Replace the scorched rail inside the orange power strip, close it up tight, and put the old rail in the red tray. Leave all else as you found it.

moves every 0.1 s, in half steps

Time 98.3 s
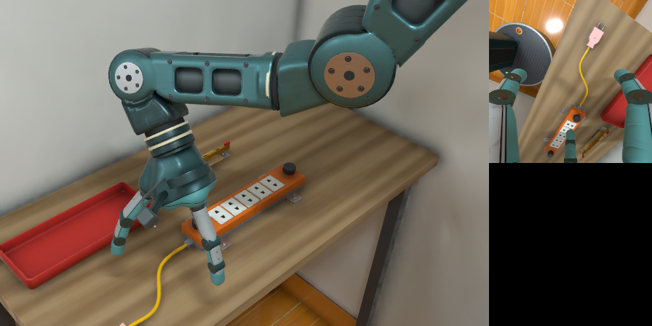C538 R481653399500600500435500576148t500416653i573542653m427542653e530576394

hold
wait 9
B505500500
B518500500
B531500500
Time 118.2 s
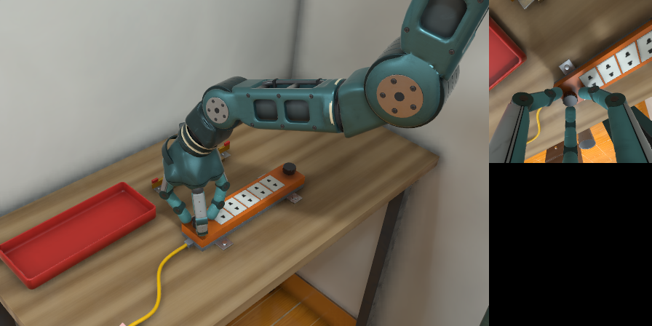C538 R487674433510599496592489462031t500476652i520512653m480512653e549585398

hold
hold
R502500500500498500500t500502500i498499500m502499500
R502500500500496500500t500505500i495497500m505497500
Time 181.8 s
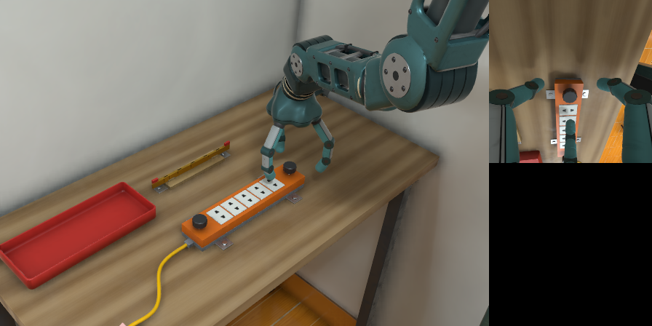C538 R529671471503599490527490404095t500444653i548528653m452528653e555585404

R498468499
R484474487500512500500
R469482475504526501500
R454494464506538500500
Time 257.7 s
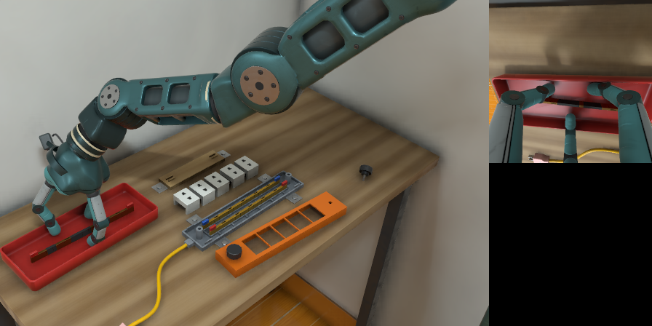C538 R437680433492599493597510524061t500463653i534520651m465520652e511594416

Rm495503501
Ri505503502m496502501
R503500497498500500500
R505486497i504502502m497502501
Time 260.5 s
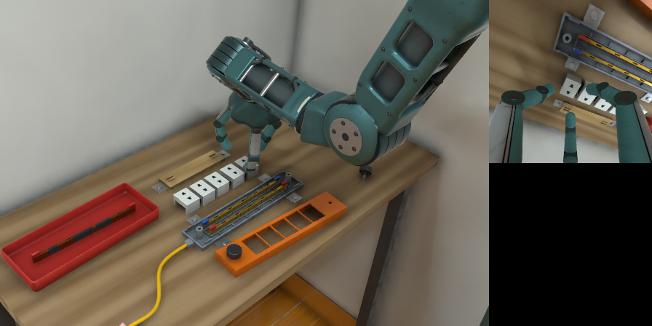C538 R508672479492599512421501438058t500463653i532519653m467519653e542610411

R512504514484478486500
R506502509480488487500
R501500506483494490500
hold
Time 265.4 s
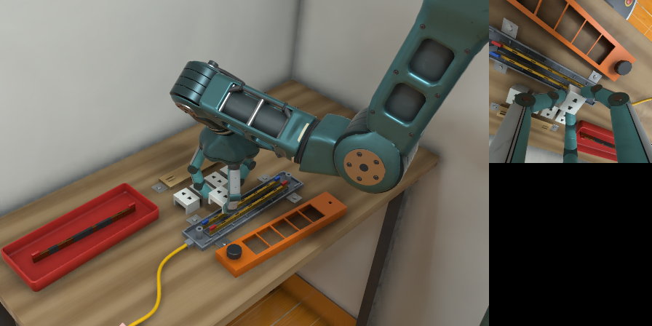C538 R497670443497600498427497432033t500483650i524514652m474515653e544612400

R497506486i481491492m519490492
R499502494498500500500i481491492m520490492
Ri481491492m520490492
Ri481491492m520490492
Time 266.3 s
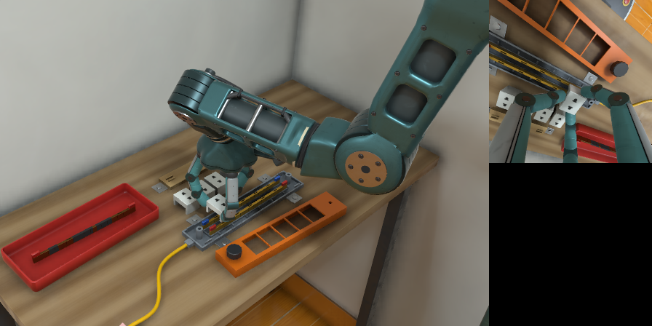C538 R497673441497600497427496432033t500483650i524514652m474515653e544612400

R501530498i481492492m520491492
R500528500i481492492m520491492
R500522500i481492492m520491492
R500514500i481492492m520491492
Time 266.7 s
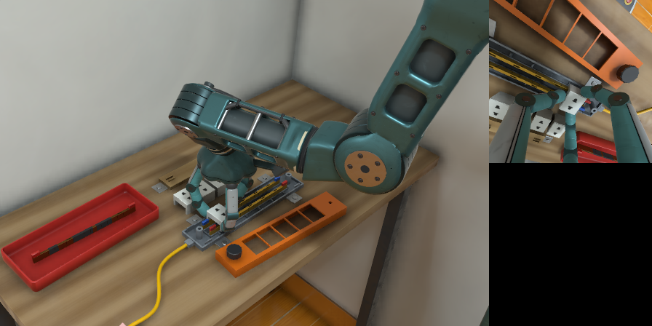C538 R497678441497600497427496432033t500483650i524514652m474515653e544612400

Ri481492492m520491492
Ri481492492m520491492
Ri481492492m520491492
Rt500503499i481492492m520491492
Ri480492492m520491492
Ri485494494m516493494
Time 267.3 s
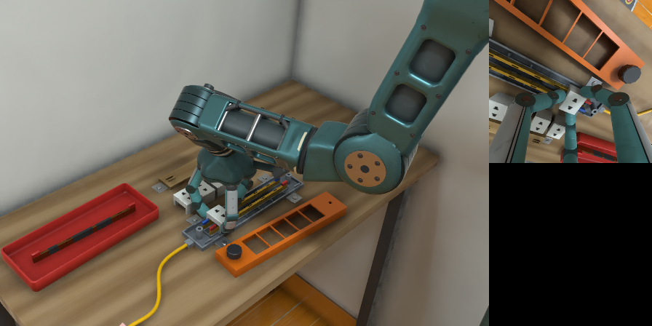C538 R497679441497600497427496432033t500482650i524514652m474515653e544612400

Rt500501499i495498498m505498498
Rt500499500i501500500m499500500
Ri501501500
Rt500498500i501501500m499501500
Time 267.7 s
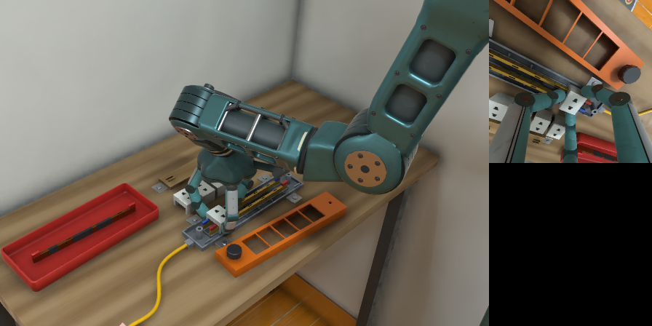C538 R497679441497600497427496432037t500482650i526515653m472516653e544612400

Rt500497500i502501500m499501500
Rt500492501i505503500m496503500
Rt500486502i507504500m492505500
Rt500487502i505503500m494503500
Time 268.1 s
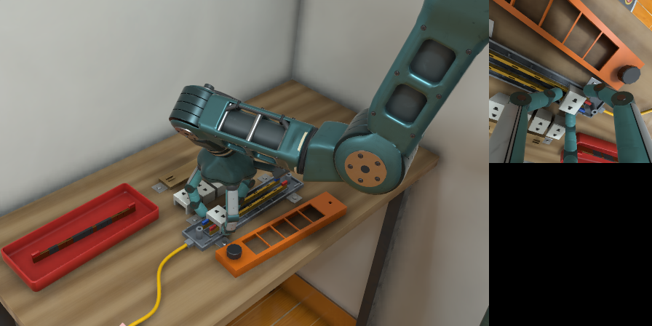C538 R497679441497600497427496432048t500474651i530517653m469518653e544612400

Rt500490502i502501500m498501500
Rt500495501m502499500
hold
hold
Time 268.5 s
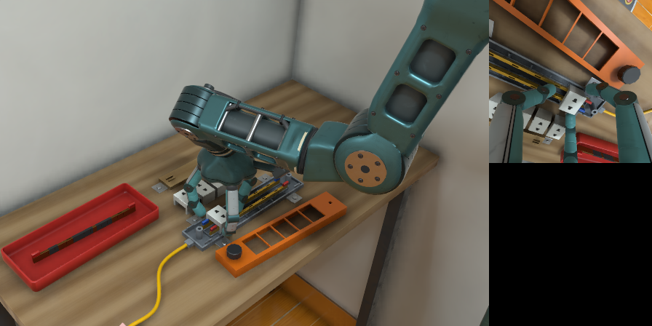C538 R497679441497600497427496432057t500464652i532519653m467519653e544612400

R500490500t500499500
R500482500
R500474500
R498474499
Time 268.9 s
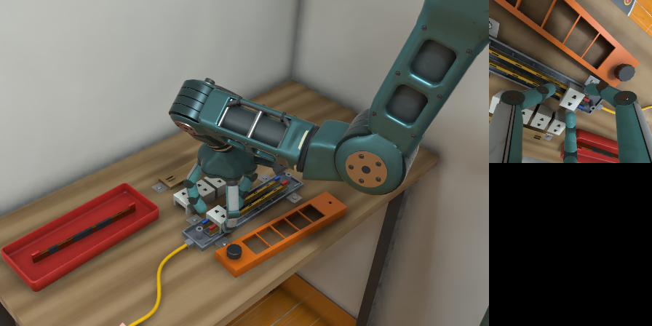C538 R497676441497600497427496432057t500463652i532518653m468519653e544612400

R484480487501500498500
R469488475503500497500
R459498467505500495500
R461506467
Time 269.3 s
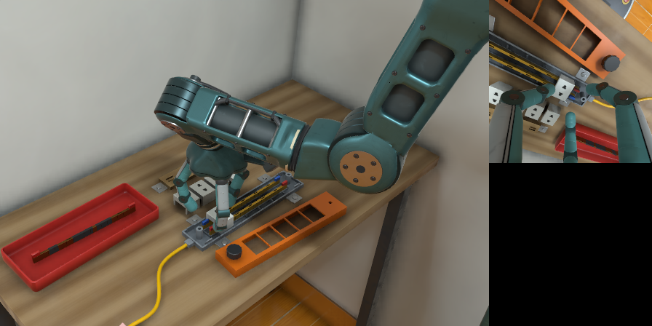C538 R492673437499600499427499432057t500463652i532518653m468519653e540611399

R474514480501500498500
R492522492
R500526500
R502530500
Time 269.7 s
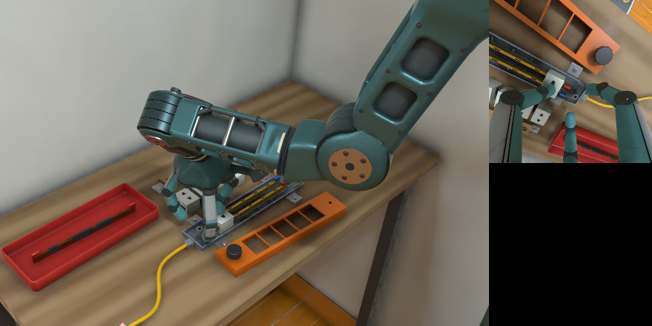C538 R489675434501600501427501432056t500464651i532518653m468519653e537610399

R501530498
hold
Rt500497503
hold
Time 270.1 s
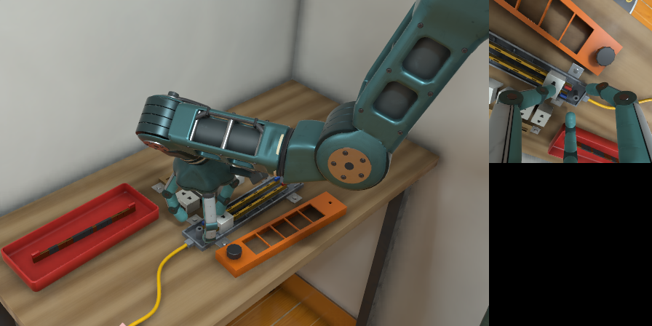C538 R489676435502600503426503432056t500465650i532518653m468519653e536610399

R500522498t500497504
R500502498t500496504
R503480503
R512474530
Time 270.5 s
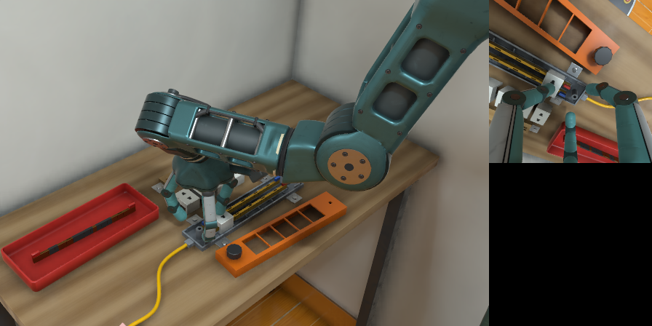C538 R489674434501600501427502432058t500462654i532518653m468519653e537611399

R519472559t500500499
R530480585t500502498
R534486603
R536494610
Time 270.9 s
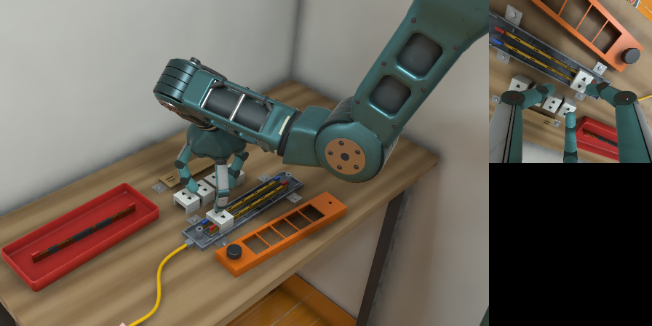C538 R494670450500600500427500432058t500463653i532518653m468519653e538610404

R534502607
R528508592
R522508571
R516508546
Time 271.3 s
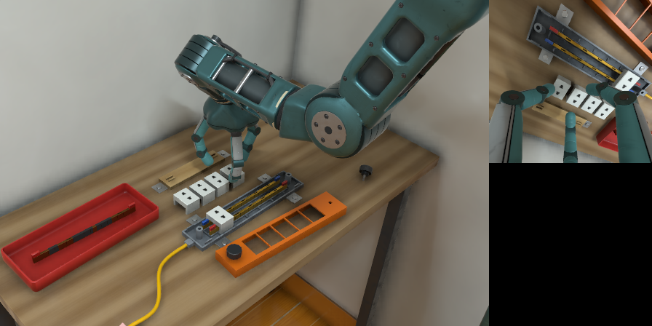C538 R500671469500600499427499432057t500463653i532518653m468519653e536608413

R511508528
R504506517
R501504510
R501502504
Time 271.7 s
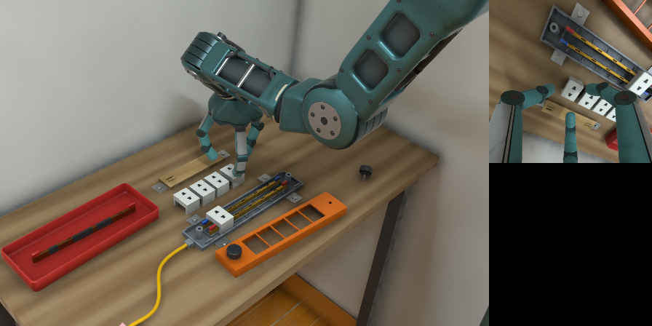C538 R502672473500600500427500432057t500463653i532518653m468519653e535607416

hold
hold
hold
R502510500500502500500
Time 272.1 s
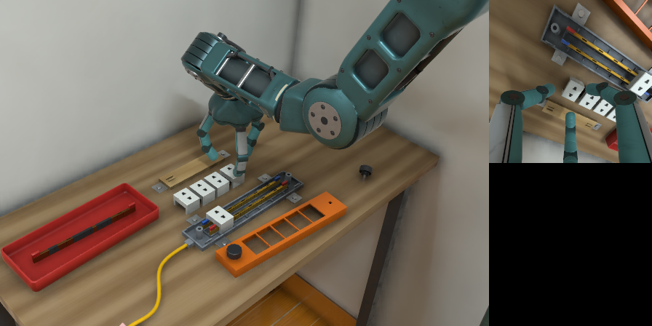C538 R502672473500600500427500432057t500463653i532518653m468519653e535607416

R506518499
R506528499
R504532499
R500528500
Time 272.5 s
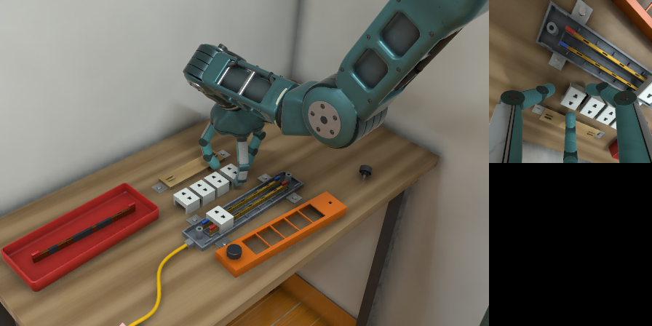C538 R503678473500600500426500433057t500463653i532518653m468519653e535607416

R500518500
R498508500
hold
R500500500
hold
Rt500503500i497498500m504498500
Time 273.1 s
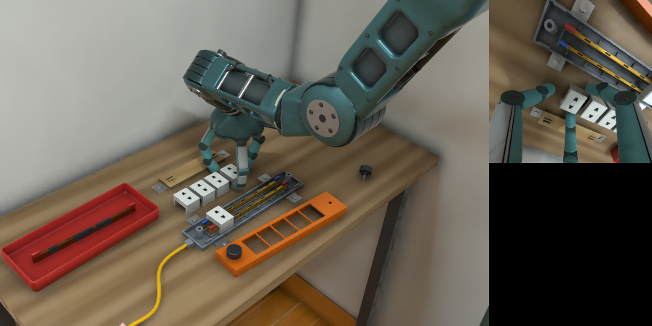C538 R503680473500600500426500433057t500463653i532518653m468519653e535606416

Rt500509500i492495500m508495500
Rt500512500i489494500m511493500
Rt500512500i489494500m512493500
Rt500512500i499500499m501499499
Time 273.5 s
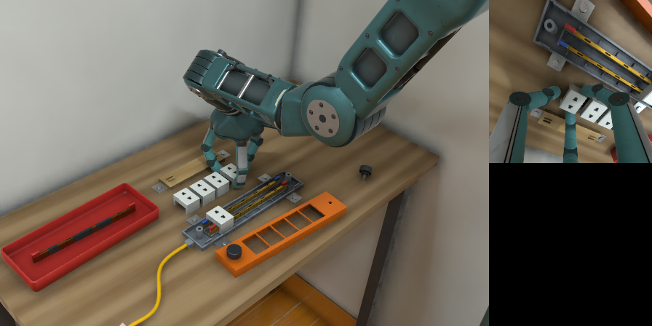C538 R503680473500600500426500432040t500474653i526515654m474515654e535606416

Rt500505500i496498498m505497498
Rt500501498i491495496m509495495
Rt500503497i485491494m515491494
Rt500508495i479488491m520488491
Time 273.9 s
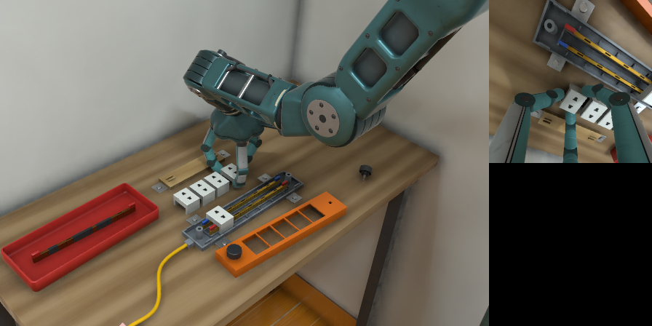C538 R503680473500600500426500433036t500480651i526515653m475514653e535606416

hold
Rt500505497
Rt500504498
hold
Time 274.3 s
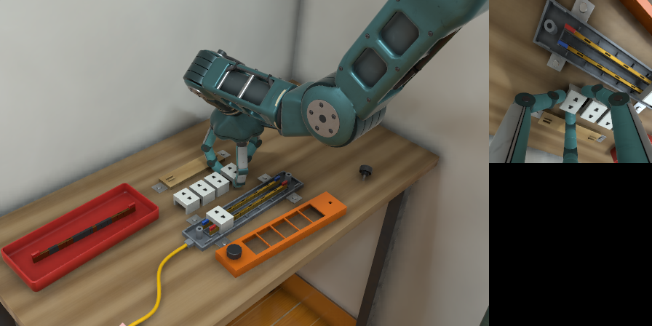C538 R503680473500600500426500433033t500483649i525515653m476514653e535606416

R500496500m520489491
R500492500
R500486500i480489491
R500478500i480489491m520489491
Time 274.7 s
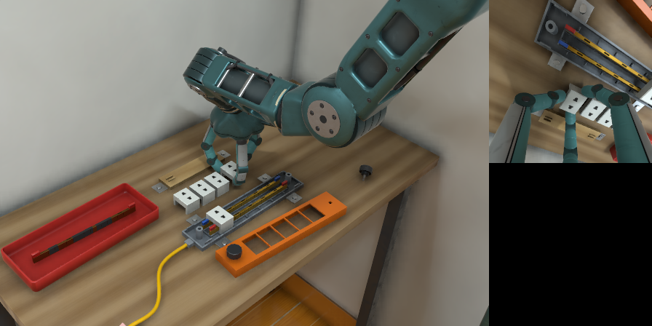C538 R503678473500600500426500432033t500483649i525515653m476514653e535607416

R500470500i480489491m520489491
R501466496i480489491m520489491
R501468473i480489491m520489491
R500474444499500502500t500503499i480489491m520489491
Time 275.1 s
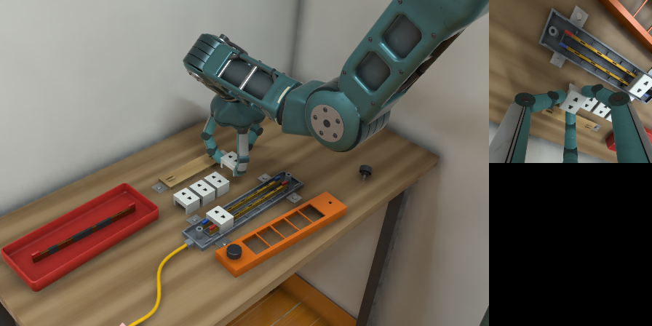C538 R503672472500600500426500433033t500483649i525515653m476514653e537608414

R500482418497498503500i480489491m520489491
R501490407497498503500i479489491m520489491
R502500417497500503500i479489491m520489491
R502508435i479489491m520490491
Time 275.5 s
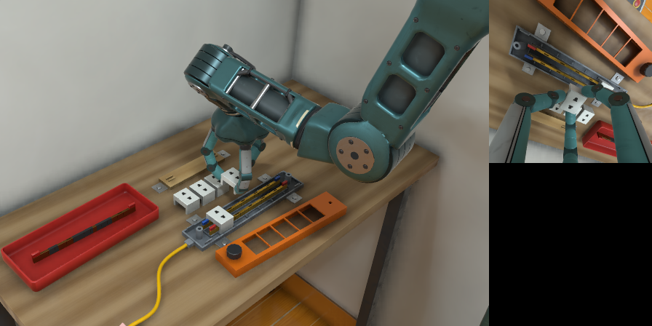C538 R503669454498600499427497432033t500482650i525515653m476514653e544612404

R501510456i479489491m520490491
R499510471498498500500i479490491m520490491
R498506484i479490491m520490491
R500504492498500500500i479490491m521490491
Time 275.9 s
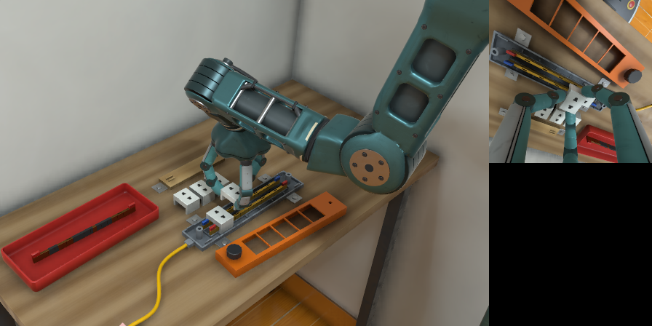C538 R503671448497600498427496432033t500482650i525515653m476514653e546613400

R501502496i479490491m521490491
Ri479490491m521490491
Ri479490491m521490491
Ri479490491m521490491
R500502500i479490491m521490491
R500510500i479490491m521490491
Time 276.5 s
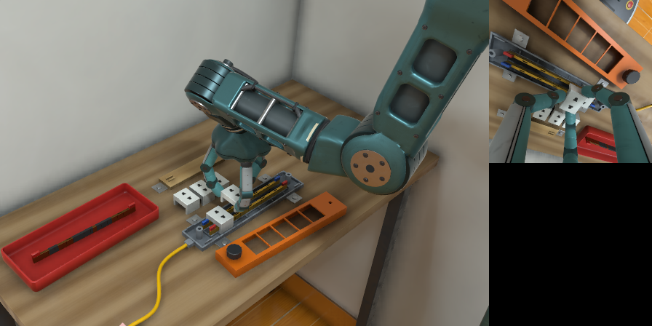C538 R503672447497600497427496432033t500482650i525515653m476514653e546613400

R498520500i479490491m521490491
R498528500i479490491m521490491
R498530500i479490491m521490491
R500526500i479490491m521490491
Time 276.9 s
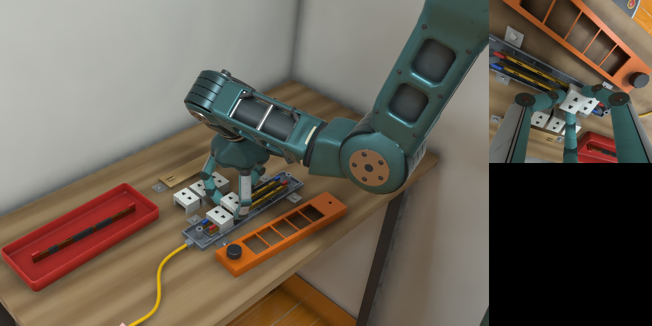C538 R503677447497600497427496432033t500482650i525515653m476514653e546613400

R500518500i479490491m521490491
R500510500i479490491m521490491
Ri479490491m521490491
R500502500i479490491m521490491
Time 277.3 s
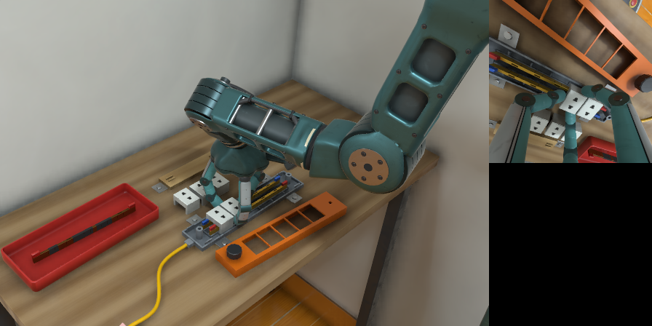C538 R503679447497600497427496432033t500482650i525515653m476514653e546612401

Ri479490491m521490491
Rt500502499i484493494m516493494
Rt500501499i494497498m506497498
Rt500499500i501500500m499500500
Rt500499500m499501500
Rt500498500i501501500m499501500
Rt500497500i502501500m498501500
Rt500492501i504503500m496503500
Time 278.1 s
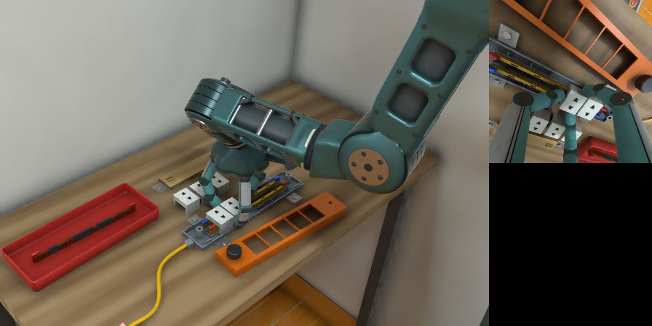C538 R503679447497600497427496432038t500480650i528516653m473515653e546613401

Rt500486502i508505499m492505499
Rt500487502i505503499m495503499
Rt500490502i501501500
Ri499499500
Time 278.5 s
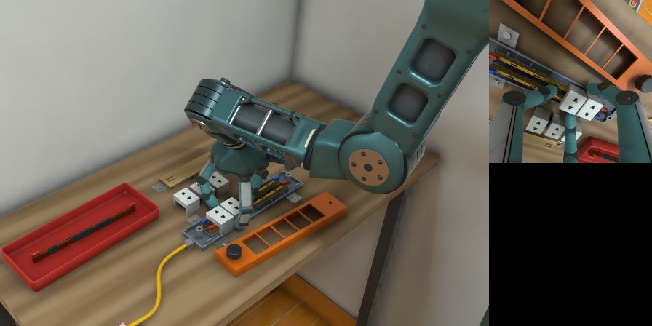C538 R503679447497600497427496432057t500466652i534519652m467519652e546612401

Rm501500500
R500498500t500499500
R500490500t500499500
R500480500
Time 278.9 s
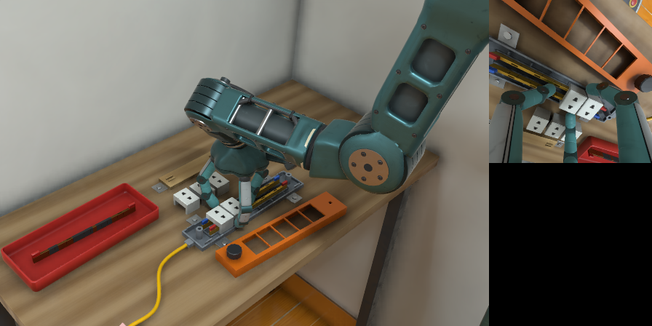C538 R503679447497600497427496432057t500464652i532519653m468519652e546613400

R500474500
R500474498
R486480485502500500500
R470488472503500497500
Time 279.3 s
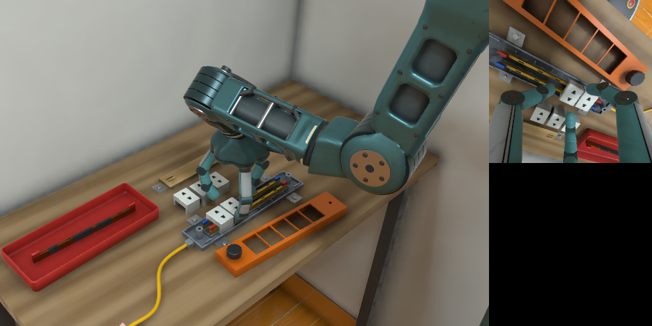C538 R502674446497600498427496432057t500463652i532519653m468518652e546613400

R462498464503500495500
R464504466503500495500
R476514479
R492522492
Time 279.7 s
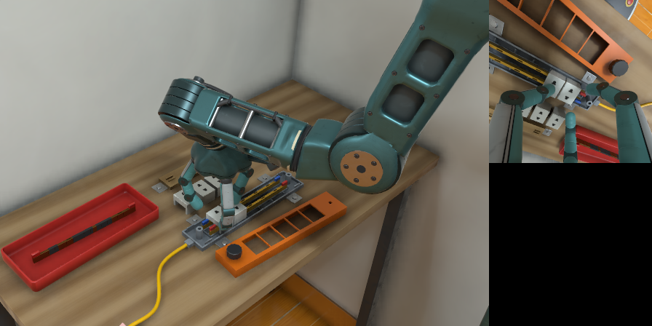C538 R495674440500600500427500432057t500463652i532519653m468518652e542612400

R500526500
R500532500
R500532498
hold
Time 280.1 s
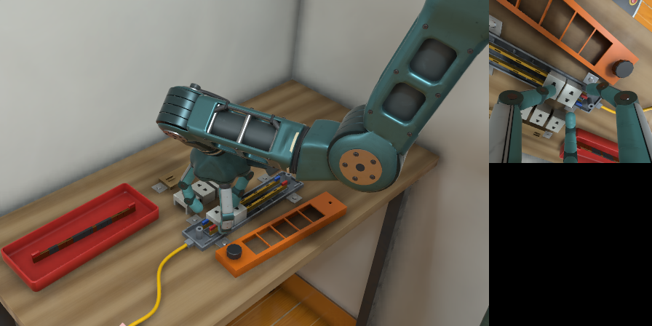C538 R495676440501600503426503432056t500465650i532519653m468518652e540611400

Rt500497503
Rt500497504
R500522498
R500502498t500496504
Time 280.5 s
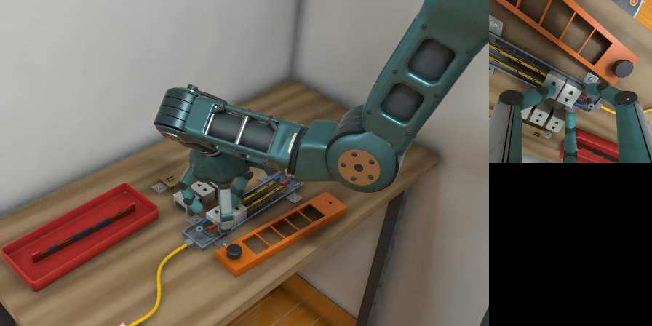C538 R495676440502600503426504433056t500465651i532519653m468518652e540611400

R499482504
R501472529
R500468556t500500499
R502478580t500502498
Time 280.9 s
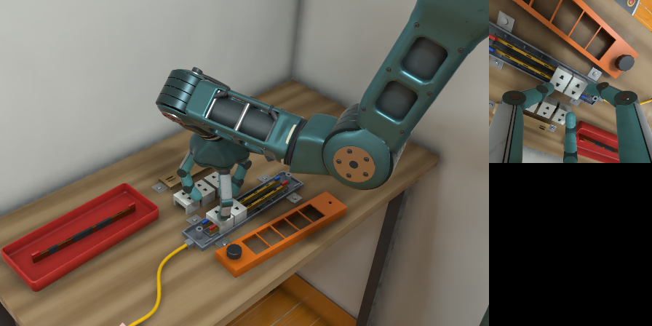C538 R495671445500600500427500432059t500461654i532519653m468518652e540611402

R501490595
R499502587
R499508568
R499510546
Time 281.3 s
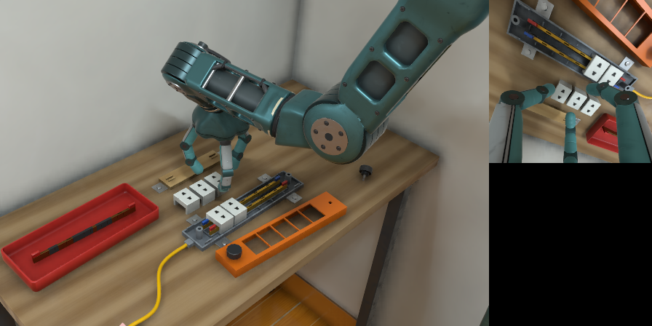C538 R495671462500600499427499432058t500463652i532519653m468518652e534608411

R501508529
R500506515
R500504508502502500500
hold
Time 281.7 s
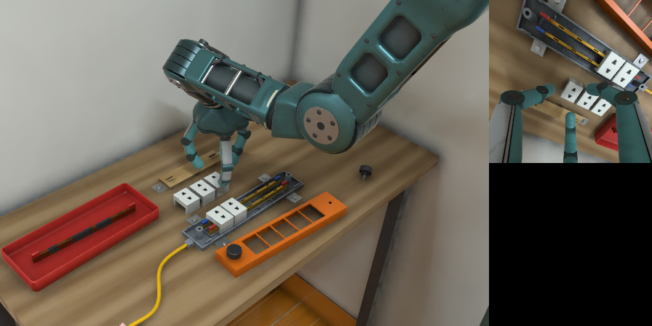C538 R495672466500600500426500432058t500463652i532519653m468518652e533607413

hold
hold
hold
R500522500
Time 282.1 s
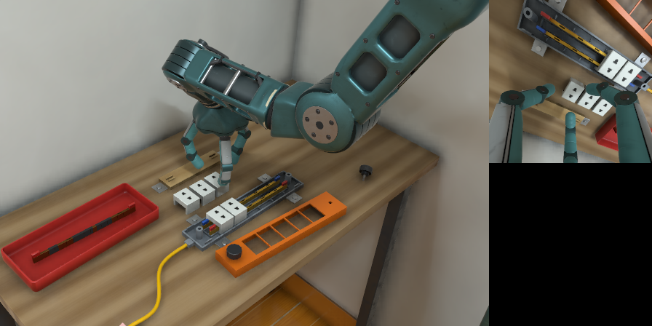C538 R495672467500600500426500433058t500463652i532519653m468518652e533607413

R500540500
R502540500
R500526500
R500514500
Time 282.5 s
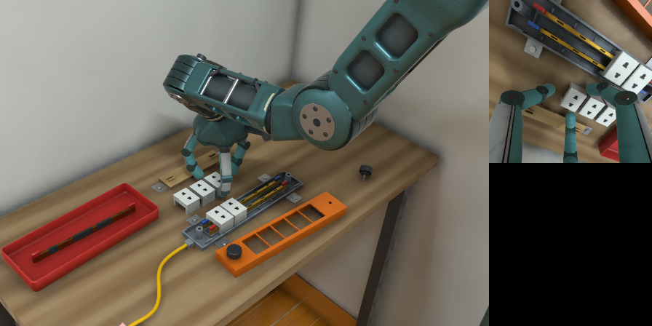C538 R495679467500600500426500433058t500463652i532519653m468518652e532606414

hold
hold
hold
Rt500505500i495497500m504497500
Rt500511500i490494500m509495500
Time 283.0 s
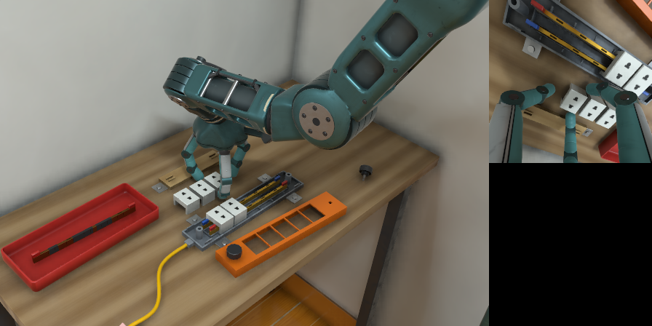C538 R495680467500600500426500433056t500464652i532518653m469518652e532606414

Rt500512500i489494500m510494500
Rt500512500i489494500m510494500
Rt500512500i500500499m499501500
Rt500500499i495497497m504498498
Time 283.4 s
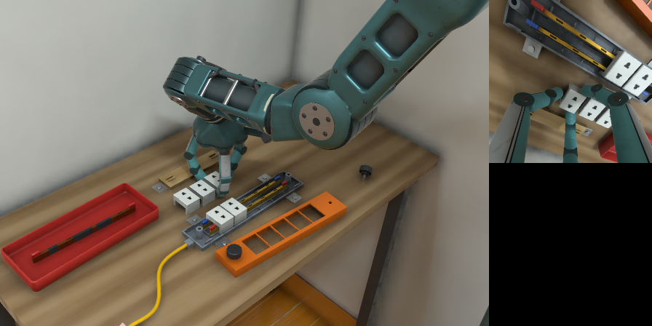C538 R495679467500600500426500433037t500479653i526515654m474515654e532606414

Rt500501498i490494495m509495496
Rt500504496i484491493m516491493
Rt500509496i481489492m519489492
hold
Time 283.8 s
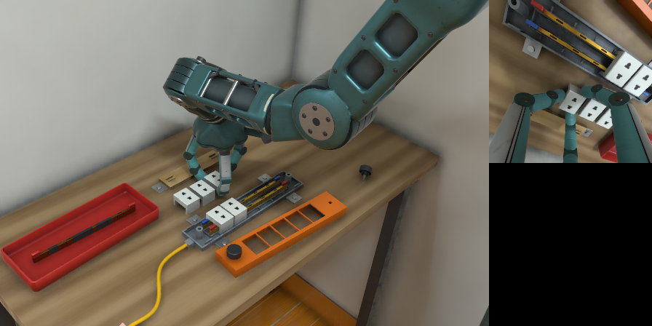C538 R495680467500600500426500433034t500482650i524514652m474515652e532606414

hold
R500500500t500504498
R500498500
R500496500
R500490500
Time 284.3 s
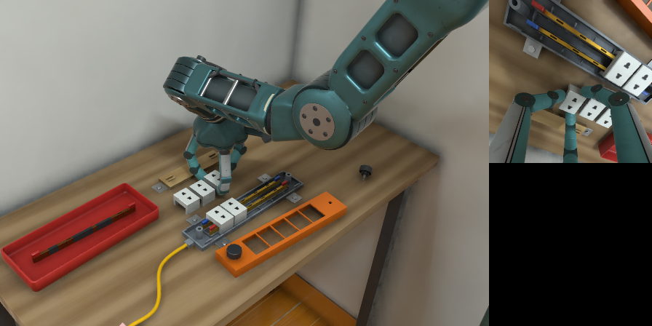C538 R495679467500600500426500433034t500482650i524514652m474515652e532606414

R500482500
R500472500
R500466500
R508466492
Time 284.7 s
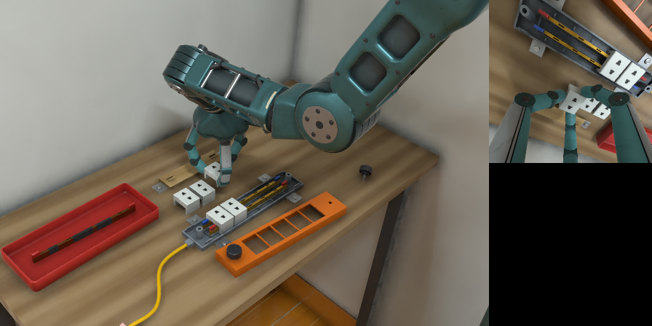C538 R495673467500600500426500433034t500482650i524514652m474515652e533606413

R521470478498500500500m519490492
R536480464497500503500i481490492m519490492
R546488453497498503500i481490492m519490492
R548496453497498503500i481490492m519490492
